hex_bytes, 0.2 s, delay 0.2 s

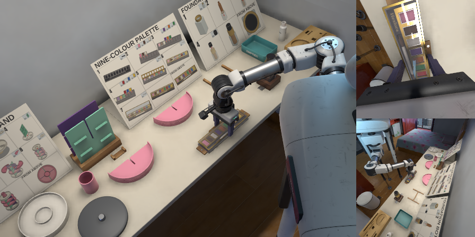R 54 1106 890, 0 100 0, -68 0 74, 59. Base. Camera 1909, -8 75 65, 99 11 0

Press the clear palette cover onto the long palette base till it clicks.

800800800800800800538800800800
